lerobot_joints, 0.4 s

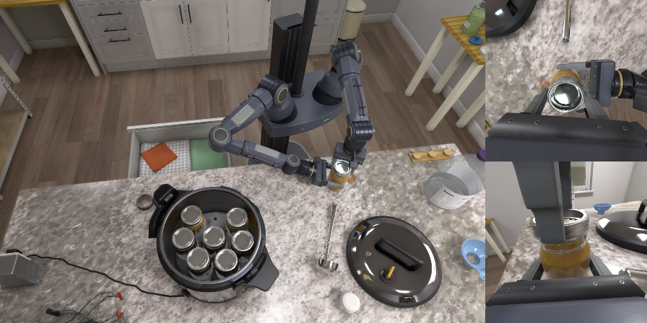R joints 68 78 64 115 -19 6 92, 505 -104 57, 55 80 -24, 83 -56 1, 76. L joints -59 66 -46 63 25 75 159, 500 -112 139, 0 0 -100, -68 -73 0, 69. Torso joints 584. Base. Camera 940 -763 1168, -51 24 -82, 43 90 -1
{"right_j1.pos": 67.8, "right_j2.pos": 78.2, "right_j3.pos": 64.1, "right_j4.pos": 114.9, "right_j5.pos": -18.5, "right_j6.pos": 6.1, "right_j7.pos": 92.4, "right_grip.pos": 69, "left_j1.pos": -58.9, "left_j2.pos": 65.8, "left_j3.pos": -46.0, "left_j4.pos": 62.6, "left_j5.pos": 24.8, "left_j6.pos": 74.7, "left_j7.pos": 158.8, "left_grip.pos": 63, "t1.pos": 584.0, "forward.pos": 0.0, "left.pos": 0.0, "turn_left.pos": 0.0}

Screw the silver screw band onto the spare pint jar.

{"right_j1.pos": 67.6, "right_j2.pos": 77.9, "right_j3.pos": 64.0, "right_j4.pos": 114.8, "right_j5.pos": -18.4, "right_j6.pos": 6.0, "right_j7.pos": 92.6, "right_grip.pos": 60, "left_j1.pos": -58.4, "left_j2.pos": 66.4, "left_j3.pos": -45.7, "left_j4.pos": 62.2, "left_j5.pos": 25.0, "left_j6.pos": 74.4, "left_j7.pos": 158.7, "left_grip.pos": 54, "t1.pos": 583.9, "forward.pos": 0.0, "left.pos": -0.2, "turn_left.pos": 0.0}
